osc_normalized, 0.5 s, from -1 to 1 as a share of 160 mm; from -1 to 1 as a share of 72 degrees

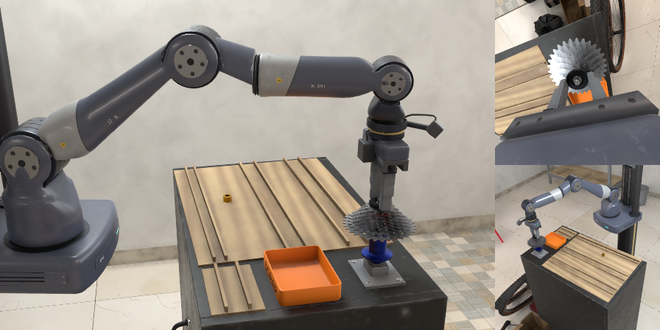R 708 -36 162, -1 0 -100, 19 -98 0, 40. Base. Camera 508 -1065 624, -4 93 -36, 100 4 -1

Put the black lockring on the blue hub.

[-0.010, 0.002, -0.001, 0.000, 0.008, 0.001, 0.10, 0.000, 0.000, 0.000]
